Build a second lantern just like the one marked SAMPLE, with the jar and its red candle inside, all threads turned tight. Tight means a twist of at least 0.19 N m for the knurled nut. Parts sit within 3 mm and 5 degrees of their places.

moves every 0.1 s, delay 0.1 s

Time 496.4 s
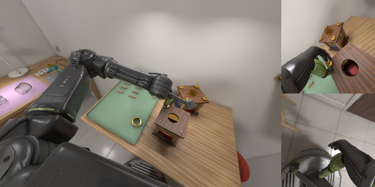C548 R571746184464576554550565443096t515488623i521606624m504606625r487607622l472604602e561619170 L541602319501600500442500419030t515476624i524431626m506430625r490459566l478461559e453549329 E519548

L500500500500480501500t500495500i500506500m500505500
L498500501500491501500t500496499i500503499m500502499l501500500
Lt502484495i499508497m499508497r500500498l501500499
Lt503472489i498513495m499513494r500500497l501500497
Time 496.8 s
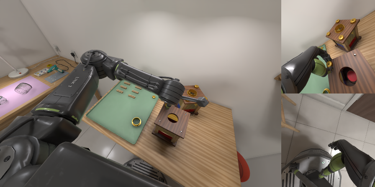C548 R571746184464576554550565443096t515488623i521606624m504606625r487607622l472604602e560619170 L541602319500600500465500406020t515471624i524437625m506435625r490459566l479461559e462549329 E519548

L499499500500502500500t503471488i498514495m499514494
L499499500500512500500r500500497l501500497
L498499501500524500500t502474490r500500497l501499498
L498499501500536500500t501476491i498511497m500513495l501499498e465499501
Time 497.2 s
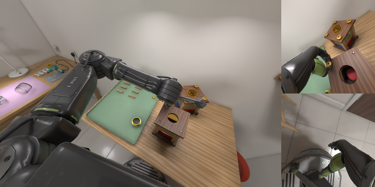C548 R571746184464576554550565443096t515488623i521606624m504606625r487607622l472604602e560619170 L541602319500600500453500411016t516468623i524439624m505436625r490459562l479461556e461549329 E519548

L498499501499544500500t500478492i498510497m500511496r500500497l500500498
L497499501499546499500t499481493i498508497m500509496l500500498
L498500501500546499500t498486496i499506498m501507498r500499497l500500498e471496497
L498500501500543499500t498489497i499505499m501506498r500499497l500499498
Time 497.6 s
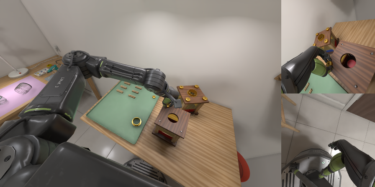C548 R571746184464576554550565443096t515488623i521606624m504606625r487607622l472604602e561619170 L540602319499600500410499457016t517468624i524438625m505436625r490460559l479460553e446550329 E519548

L498499501499540499500t498489497
L499500501499539499500t498490497r500499498l500499499
L499500501499539499500t498491497i499504498m500505498l500499499e506507501
L499500501499539500500t498492497r500499499
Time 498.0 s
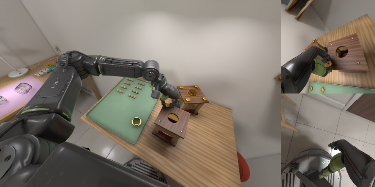C548 R571746184464576554550565443096t515488623i521606624m504606625r487607622l472604602e561619170 L540602319500600500401500516017t516469624i524438625m506435625r490458557l478459551e442550329 E519548

L499500501500542500500t498492498i499503499r499499499
L500499501500546499500t498489496i499506498m500508497
L500499501499549500500t499481494i498509497m499511496e538511501
L500499501499548500500t500480493i498510497
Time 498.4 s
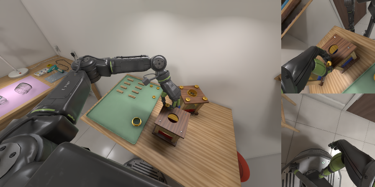C548 R571746184464576554550565443096t515488623i521606624m504606625r487607622l472604602e561619170 L540602319500600501431500573017t515469624i524438625m507435625r490457556l478459551e450556329 E519548

L500499500500548500500m499512495
L501499500500547500500t500485495i499508498m500509497e546497494
L501499499499536500500t500494498i500503499m500503499
L500499499499522500500t500501500i500499500m500499500
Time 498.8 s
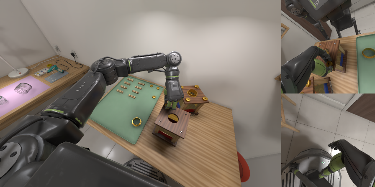C548 R571746184464576554550565443096t515488623i521606624m504606625r487607622l472604602e561619170 L540602319500600500493500600017t516468624i524438625m506436625r489457556l478458551e469557328 E519548

L500499499500511500500t499502500i500496500m500496500
L499499499500502501500t499504500i500495500m500495500
L499499499500490501500
L499499499500477500500m500499500
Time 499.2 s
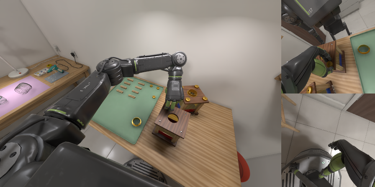C548 R571746184464576554550565443096t515488623i521606624m504606625r487607622l472604602e561619170 L540602319500600500504500600025t516473624i524434625m505431625r489457556l478459551e474557327 E519548

L499499500501465500500i500499500r500500501l500500501e465500506
L498500500500456500500t500502500i500498500m501500500r500500503l500501504
L498499500500453500500r500501504l500501503e455497504
L498499500500452500500i500498500r500502506l501502505
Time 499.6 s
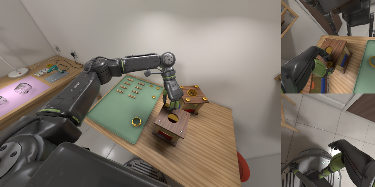C548 R571746184464576554550565443096t515488623i521606624m504606625r487607622l472604602e561619169 L540602319499600500451499587028t515474624i524432625m506431625r490458558l478459553e461557329 E519548

L499499499500453499500r500501504l501500503e461487499
L500499499500454499500t500501500r500499503l500500503
L500498499500458499500r500500502l500500502e478473497
L500499499500462499500r500500502
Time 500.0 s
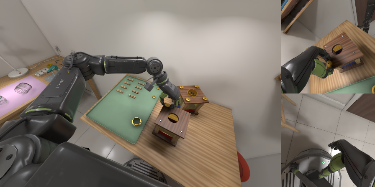C548 R571745184464576554551565443096t515488623i521606624m504606625r487607622l472604602e561619169 L540602319499600500406499535030t515475624i524431625m506431625r490458563l478460557e445552329 E519548

L500499500500464500500
L500500500500464500500r500500502l501500501e499492499
L500500499500464500500e503513502
L500499500500462500500r500501501e510521503
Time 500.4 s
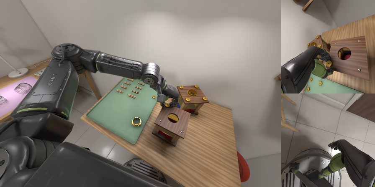C548 R571746184464576554550565443096t515488623i521606624m504606625r487607622l472604602e561619170 L540602319500600500402500482030t515476624i524431625m506431625r490459565l478460559e442543328 E519548

L501499501500457500500l500501501
L502499501500453500500
L502499501500452501500
L501499500501458501500e540494500
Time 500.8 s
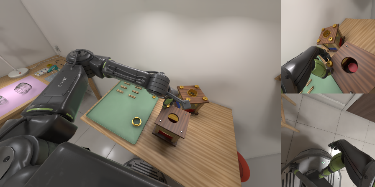C548 R571745184464576554550565443096t515488623i521606624m504606625r487607622l472604602e561619169 L541602319501600499433500425030t515476624i524431625m506431625r490460566l478461560e450549329 E519548

L500500500501472501500e530490498
L499500501500485501500
L498500501500493501500
hold
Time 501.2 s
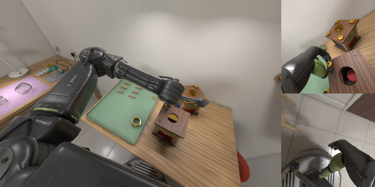C548 R571746184464576554550565443096t515488623i521606624m504606625r487607622l472604602e560619170 L541602319500600500465500406030t515476624i524431625m506431625r490460566l478461560e462547329 E519548

L499499500500500500500
hold
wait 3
L499500501t500496500i500503500m500504500
hold
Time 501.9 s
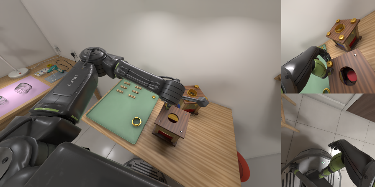C548 R571746184464576554550565443096t515488623i521606624m504606625r487607622l472604602e561619170 L541602319500600500465500406030t515476624i524431625m506431625r490460566l478461560e463547329 E519548

Li500503500m500504500
Lt500497500i500503500m500504500
Li500503500
Lt500497500i500503500m500499500
Lt500495499i499501500m500503499
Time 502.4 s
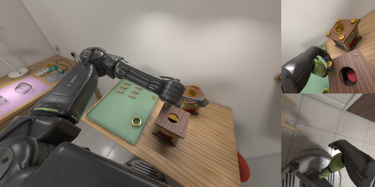C548 R571746184464576554550565443096t515488623i521606624m504606625r487607622l472604602e561619170 L541602319500600500465500406021t515471624i524435625m506435625r490460566l478461560e463547329 E519548

Lt501484495i499506498m499509496r500500497l501499498
L500499500500502500500t501483494i499507497m499510496l501499497
L499499500500512500500t502483494i499508497m499510496r500500497
L499499500500524500500t502481494i499508498m500511496r500500497l501500497
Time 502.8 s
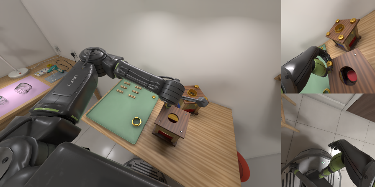C548 R571746184464576554550565443096t515488623i521606624m504606625r487607622l472604602e561619170 L541602319500600500462500407017t515469623i524437624m506436625r490460563l479460557e463547329 E519548

L498499500500536500500t502480493i498509497e465500501
L498499500499544499500t501479492i498510497m500512495r500500497l500500498
L498499500499547499500r500499497l500500498
L498499500500546499500t501477491i499512496m500513494l500499498e474496496
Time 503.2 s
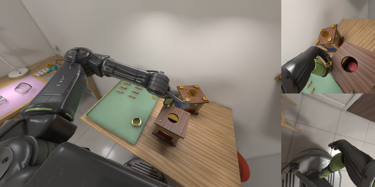C548 R571745184464576554550565443096t515488623i521606624m504606625r487607622l472604602e561619169 L541602319500600500418499442017t516468623i523437625m506436625r490460560l479460555e450547329 E519548

L498499500500542499500t501476491i499513496m500514494r500499497l500499498
L499499500499539500500t500477491l500499498
L499499500499538500500t500478492i498511497m499513495r500499498l500499498
L499499500500537499500t500480493i498509497m499512495e505509501
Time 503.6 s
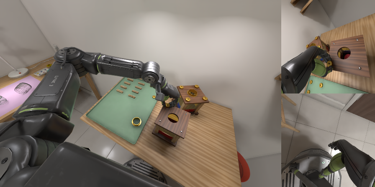C548 R571745184464576554550565443096t515488623i521606624m504606625r487607622l472604602e561619169 L540602319499600500400499501016t515468623i524438625m506437625r490459557l478459552e442547328 E519548

L499499500500538499500t501482494i498508498m500511496r500499499l500499499
L499499500500542500500t500484495i499508498m500510496r500499499
L499499500500546500500t500485496i499507498e530515503
L499500500500548500500t500486496m500509497
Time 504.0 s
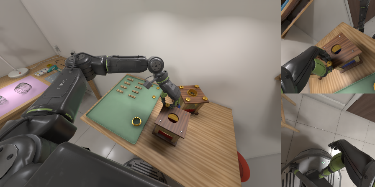C548 R571745184464576554550565443096t515488623i521606624m504606625r487607622l472604602e561619169 L540602319500600500418500558017t515469624i524437625m506436625r490458556l478458551e447553329 E519548

L499499500500549500500t500487496i499505498m500508497
L499499500500549500500t500492498i499503499m500506498e545502496
L499500499500547500500t500494498i499502499m500505498
L499499499500536500500t500497499i500501500m500502499
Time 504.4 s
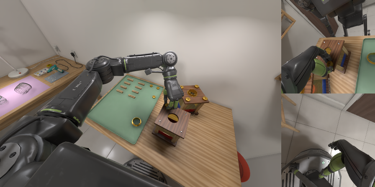C548 R571745184464576554550565443096t515488623i521606624m504606625r487607622l472604602e561619169 L540602319500600500477500597018t515470624i524437625m506436625r490457556l478458551e464557329 E519548

L499499499500522500500t500499500i500499500m500499500
L498499500501511500500t500501500i500497500m500496500
Lt499503500i500495500m500495500
L499500500501491500500t499504500i500495500m500494500r500500503l500501503e492497502
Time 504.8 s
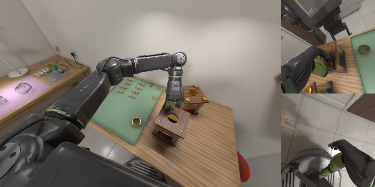C548 R571745184464576554550565443096t515488623i521606624m504606625r487607622l472604602e561619169 L540602319500600499507501600022t515472624i523435625m506434625r490457556l478458551e474556327 E519548

L499500500501478500500t500504500m500497500r500501504
L498500501501466500500i500498500r500502507l501502506
L498500500500457500500l500501503e458500506
L498499500500452500500r500500504l500500503
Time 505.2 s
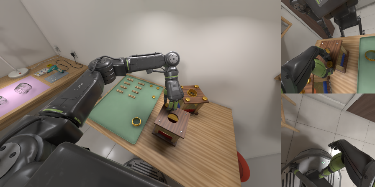C548 R571746184464576554550565443096t515488623i521606624m504606625r487607622l472604602e560619169 L540602319500600501469499595031t515476624i524431625m506430625r490459561l478460556e466557328 E519548

L499498500500452500500r500500502l500500502
L499499500500453499500r500500502e461488499
L500499499500453499500
L500499499500458499500r500500502l501500501e477472496
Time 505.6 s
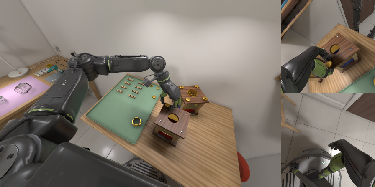C548 R571745184464576554550565443096t515488623i521606624m504606625r487607622l472604602e561619169 L540602319499600500414499551031t515476624i524431625m506430625r490459565l478460558e449553329 E519548

L500499499500463499500
L499499500500465500500
L500499499500466500500l500501501e500485498
L500499499500466500500e503505501
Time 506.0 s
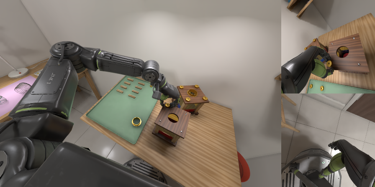C548 R571745184464576554550565443096t515488623i521606624m504606625r487607622l472604602e561619169 L540602319500600500400500497031t515476624i524431625m506430625r490459566l479460559e442542328 E519548

L500500500500464500500e507521504
L501500501500459500500
L501499501500456500500
L501499501500453500500
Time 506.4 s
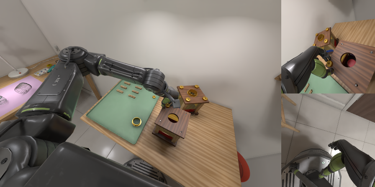C548 R571745184464576554551565443096t515488623i521606624m504606625r487607622l472604602e561619169 L541602319500600500417500444031t515476624i524431625m506430625r490459566l479461560e446546329 E519548

L501499501500454500500t500495500i500503500m500505500
L501499500501466501500
L500500500501480501500t500495500i500503500m500505500
L499500501500491501500t500496500i500503500m500504500
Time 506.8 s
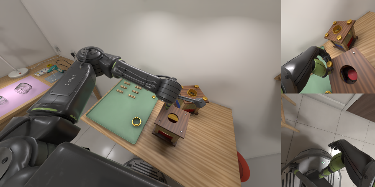C548 R571746184464576554550565443096t515488623i521606624m504606625r487607622l472604602e561619170 L541602319501600500461501408024t515472624i524433625m506434625r490459566l479461560e460546329 E519548

Li500503501m500501500
Lt500501500i500503501
L499500500500502500500t501485496i499505499m500508497r500500498l500500499
L499500500500512500500t503472489i498511495m499515493r500500497l501500497e489497501
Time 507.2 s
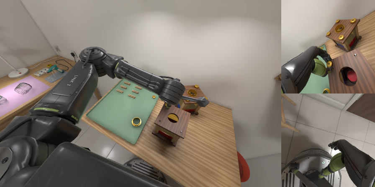C548 R571746184464576554550565443096t515488623i521606624m504606625r487607622l472604602e561619170 L541602319500600500465500406021t515472625i524436626m506435626r490459566l479461560e463547329 E519548

L498500500500524500500t503471488i498511495m499515493
L498499500500535500500t502475491m500514495r500500497l501499497
L499499501499543500500t499481494i499509498m500511496r500500497l501499497
L499499501499546499500t499480493i499510497m500512495e465501497
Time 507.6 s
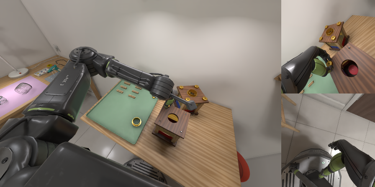C548 R571746184464576554550565443096t515488623i521606624m504606625r487607622l472604602e561619170 L541602319499600500430500428017t517468624i523437625m506437625r490459563l479461556e454547329 E519548

L498499500499547499500t498482494i499508498m500511496r500500497l500500498e472495496
L498499500500543499500t498485495i500505498m501509497l500500498
L499499500500539499500t497487496m501508497r499500497l500500498
L499499500499538499500t497489497i500504499m500507497l500499498
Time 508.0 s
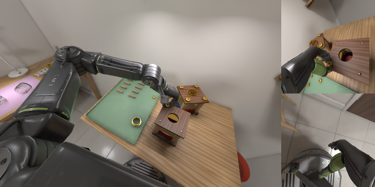C548 R571745184464576554550565443096t515488623i521606624m504606625r487607622l472604602e561619169 L540602319499600500401500487017t516469624i524437625m506436626r491459559l479460553e442546328 E519548

L499500500499537500500t498490497r500499498e505508502
L499499501500538500500i499503499l500499499
L499499501500542500500i499503499r500499499
L499499500500546499500m500508497r499499499l500499499e529517503
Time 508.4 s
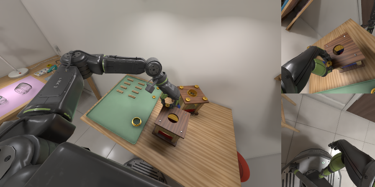C548 R571746184464576554550565443096t515488623i521606624m504606625r487607622l472604602e561619170 L540602319499600500410499543018t515469624i524437625m506436626r490459557l479459552e444550329 E519548

L500499500500548499500t499488497i499505499m500509497
L500499500500549500500t499486496r500499499
L499499500500549500500r500499499e546502497
L499499500500548500500t499488497i499504499m500508497
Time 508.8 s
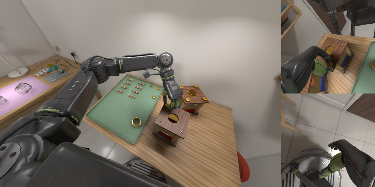C548 R571746184464576554550565443096t515488623i521606624m504606625r487607622l472604602e561619169 L540602319500600500460500592018t515469624i524437625m506436626r490458556l478458551e459557329 E519548

L500499499500536500500t500495499i500501500m500503499
L499499499501523500500t500501500i500499500m500499500r500501500
L499499499501511500500t500502500i500497500m500497500
Lt499504500i500495500m500495500
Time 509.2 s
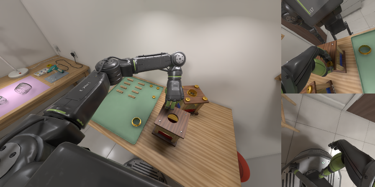C548 R571746184464576554550565443096t515488623i521606624m504606625r487607622l472604602e560619169 L540602319500600499506501600020t516471625i524436625m506436626r490458556l478458551e473557327 E519548

Lt499505500i500495500m500494500r500501502l500501503
Lm500496500r500501506
Li500498500r500501505l501502506
Ll500501504
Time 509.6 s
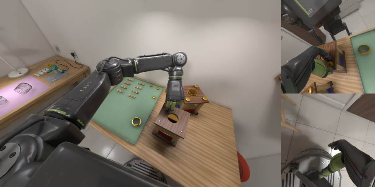C548 R571746184464576554550565443096t515488623i521606624m504606625r487607622l472604602e561619170 L540602319500600500507500600031t515476625i524431625m506430626r490459560l478459553e475556327 E519548

Lr500500502l500500503
L498500501500491500500t500500499r500500502l500500502e491497502
L498500502500478500500r500500502
L497499502501466500500r500500502
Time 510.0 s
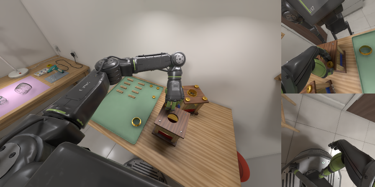C548 R571746184464576554550565443096t515488623i521606624m504606625r487607622l472604602e560619170 L540602319500600500497500600031t515477624i524431625m506430626r490460563l478460558e473556327 E519548

L497499501500457500500r500500502l501500501
L498499500500453500500r500500502e455496504
L499499499500452500500r500500502
L500499499500453499500l500501501
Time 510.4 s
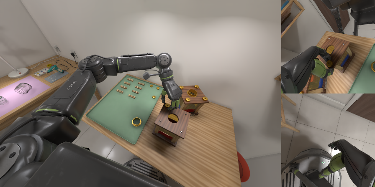C548 R571746184464576554550565443096t515488623i521606624m504606625r487607622l472604602e561619170 L540602320499600500438499578032t515477624i524431625m506430626r490460565l479460559e457556329 E519548

L500499499500453499500e467482497
L500499499500457499500e477470496
L500499499500462499500
L500499500500465500500
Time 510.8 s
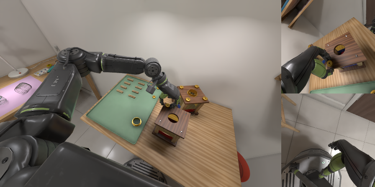C548 R571745184464576554550565443096t515488623i521606624m504606625r487607622l472604602e561619169 L540602319500600500403500523032t515477624i524431625m506430626r490460566l479461560e444547329 E519548

L500499499500467500500e499485498
L500500499500467500500e502505501
L500500500500464500500e507520504
L501499501500460500500
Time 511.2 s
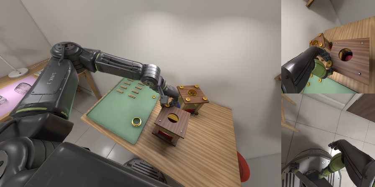C548 R571746184464576554550565443096t515488623i521606624m504606625r487607622l472604602e561619170 L540602319500600500404500473032t515477624i524431625m506430626r490460566l479461560e442542328 E519548

L501499501500455500500
L501499501500453500500
L501499500500454501500t500497500i500504500m500506499
L501500500501466501500
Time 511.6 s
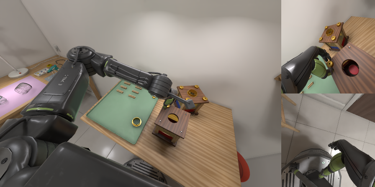C548 R571746184464576554550565443096t515488623i521606624m504606625r487607622l472604602e561619170 L541602319501600499441500419031t515477624i524431625m506430626r490460566l479461560e453546329 E519548

L500500500501479501500t500497501i500504500e523497498
L499500501500490501500t500497500i500504500m500503500
Lt500497500
Lt500496500
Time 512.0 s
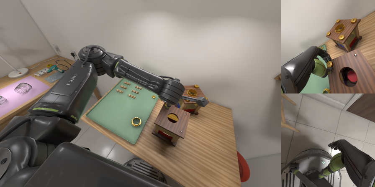C548 R571746184464576554550565443096t515488623i521606624m504606625r487607622l472604602e561619170 L541602319500600500466500406022t515473624i524436625m506436625r490460566l479461560e463545329 E519548

L499499500500502500500t501486496i499505498m500506497r500500499l500500499
L499499500500512500500t502472490i498512495m499512494r500500497l501500497
L498500501500525500500t503468486i498515494m499515493
L498499501500536500500t502472488i498513495m499514494r500500497l501499497
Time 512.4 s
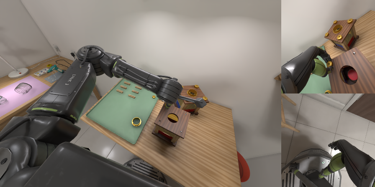C548 R571746184464576554550565443096t515488623i521606624m504606625r487607622l472604602e561619170 L541602319500600500454500411017t516470624i523438624m506437624r490460564l479461558e461545329 E519548

L498499501499544500500t502472489i498513496r500500497l501500497e461500499
L498499501499545499500t500474490m500513495r500500497l500500498
L498499501500543499500t499477491i498512496m501511495r500500497l500500498e473496497
L498499501500541499500t498481493i499511497m501509496r500500497l500500498
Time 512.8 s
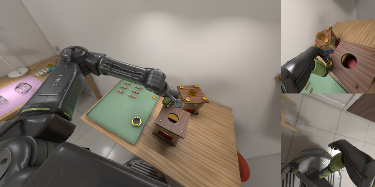C548 R571745184464576554550565443096t515488623i521606624m504606625r487607622l472604602e561619169 L540602319499600500411499455016t518469624i523437625m505438624r490460561l479461555e447546329 E519548

L498499501499538499500t497484495i499509497m501508497l500499498
L498499501499537500500t496487496i499507498m500507498r500499497l500499498
L498499501500538500500t496489497m500506498e504510501
L498500500500539499500t496490497l500499499
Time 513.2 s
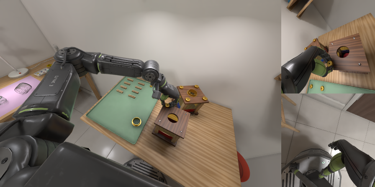C548 R571746184464576554550565443096t515488623i521606624m504606625r487607622l472604602e561619170 L540602319499600500401499512017t517469624i524437625m506437625r490460558l479460552e442547328 E519548

L499499501499541500500t496491497r499499499l500499499e518517503
L498499501499545500500t496490497
L499500500499548500500t496488496i499509497m500507497r499498499l500499499
L499500500499549500500t496487496e542508500
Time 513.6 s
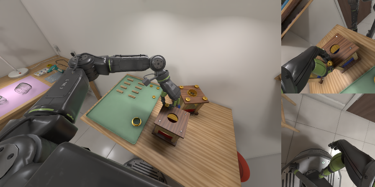C548 R571745184464576554550565443096t515488623i521606624m504606625r487607622l472604602e561619169 L540602320500600500427500569017t517469624i523436625m506437625r490458556l478459551e449554329 E519548

L499499500500548500500
L498499500501548500500
L498499500500540500500t497494498i499505499m500503499e538498494
L498499500500526500500t501500500i500501500m500498501
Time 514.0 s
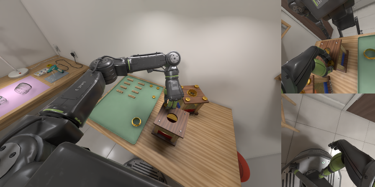C548 R571746184464576554550565443096t515488623i521606624m504606625r487607622l472604602e560619169 L540602320500600500490500599017t516469624i524435625m506440624r490457556l478458551e468556328 E519548

L497499500500513500500t501502500i500499500m500495501
L497499500500505500500t501504500i500497499m500493500
Lt500504500m500495500
Lt500503500
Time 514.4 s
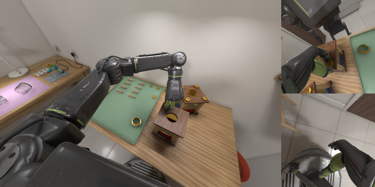C548 R571745184464576554550565443096t515488623i521606624m504606625r487607622l472604602e561619169 L540602320500600500507500600024t517473624i524433625m506435624r490457556l478458551e474555327 E519548

Lt499502500m500497500r500502504l500502504
Lm500498500r500501504l500501503
Lt498501501i500499501m500498501r500502507l501502506
L499499500500495500500l501501502
